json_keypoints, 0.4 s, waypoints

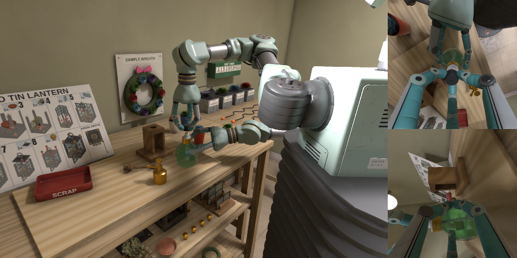R 321 438 76, -1 98 -21, -50 -19 -85, 49, tips 0 -8 147, 9 3 147, -69 39 148. L 285 445 161, 0 0 -100, -68 -74 0, 21, tips 0 18 146, 18 -10 146, -14 -8 147. Base. Camera -471 429 450, 93 -1 -37, 0 -100 2
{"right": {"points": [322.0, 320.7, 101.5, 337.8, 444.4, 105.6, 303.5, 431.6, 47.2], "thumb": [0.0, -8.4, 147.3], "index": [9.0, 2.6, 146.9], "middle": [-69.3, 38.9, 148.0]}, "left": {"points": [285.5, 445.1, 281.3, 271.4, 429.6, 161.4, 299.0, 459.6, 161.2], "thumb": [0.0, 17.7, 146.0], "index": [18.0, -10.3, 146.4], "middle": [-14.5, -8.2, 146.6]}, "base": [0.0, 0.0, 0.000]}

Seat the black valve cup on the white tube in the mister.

{"right": {"points": [322.1, 320.8, 101.1, 334.2, 443.1, 98.8, 307.4, 433.1, 53.2], "thumb": [0.0, -7.7, 147.0], "index": [-4.3, 8.2, 142.2], "middle": [-52.0, 30.3, 152.9]}, "left": {"points": [283.3, 445.7, 257.0, 274.3, 435.8, 137.0, 291.8, 454.7, 136.9], "thumb": [0.0, 7.7, 141.9], "index": [5.1, -3.0, 140.0], "middle": [-1.9, -0.5, 140.3]}, "base": [0.1, 0.0, 0.000]}
